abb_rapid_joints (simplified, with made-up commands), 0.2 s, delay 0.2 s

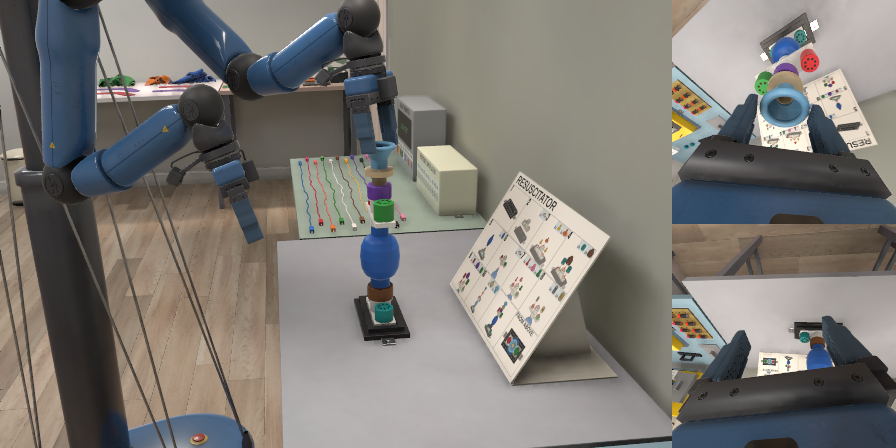R joints 15 -18 141 0 -103 -30, 356 -289 232, 33 -9 -94, -23 96 -17, 94. L joints -39 50 69 -1 -109 7, 579 -178 356, 15 -9 -98, 52 85 0, 66. Torso joints 795. Base. Camera 570 -1389 623, -6 94 -33, 100 5 -3
T_ROB_R: MoveAbsJ [15.0,-18.1,140.6,0.0,-102.7,-30.2], v10, fine, tool0;
T_ROB_R: g_MoveTo 93.6;
T_ROB_L: MoveAbsJ [-38.8,49.9,69.1,-1.5,-109.0,6.7], v10, fine, tool0;
T_ROB_L: g_MoveTo 65.7;
Set_torso [795.4];
Set_base [0.0,0.0,0.0];

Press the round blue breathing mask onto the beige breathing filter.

T_ROB_R: MoveAbsJ [14.7,-18.3,140.8,-0.1,-102.7,-30.0], v10, fine, tool0;
T_ROB_L: MoveAbsJ [-36.7,41.1,88.4,3.2,-113.4,6.7], v400, fine, tool0;
